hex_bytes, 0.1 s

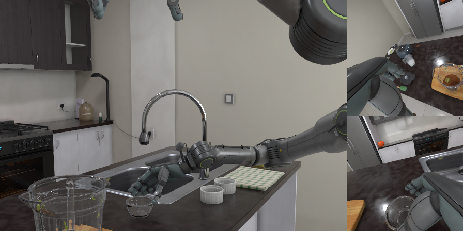R -104 396 1121, -56 68 -47, -65 0 76, 114, tips 18 -13 147, 25 124 148, 5 124 149, -15 125 145, -34 123 122. L -60 -119 598, 0 100 0, 98 0 22, 114, tips 18 13 147, 25 -124 148, 5 -124 149, -15 -125 145, -33 -123 122. Camera 466, 0 11 99, 100 0 0

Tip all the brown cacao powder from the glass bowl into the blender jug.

8977FB734800800800004800800800800800800800800800800800800800800800800800800800800800000800800800800800800800800800800800800800800800
